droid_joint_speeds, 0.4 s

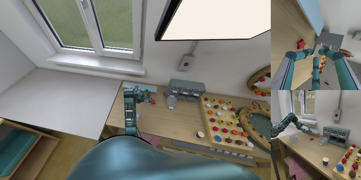R joints 17 15 110 -15 -100 77, 468 -273 111, 8 -87 -48, -36 -47 80, 20, tips 0 -21 152, 15 9 153, -14 8 152. Torso joints 644. Base. Camera 101 -25 732, 59 -21 -78, -33 -94 0

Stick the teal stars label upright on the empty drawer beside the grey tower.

[1.00, -0.48, 0.52, 1.04, 0.64, 0.32, 0.85, 0.000, 0.000, 0.000, 0.000, 0.000, 0.000, 0.000, 0.000, 0.000, 0.000, 0.000, 0.000, 0.000]
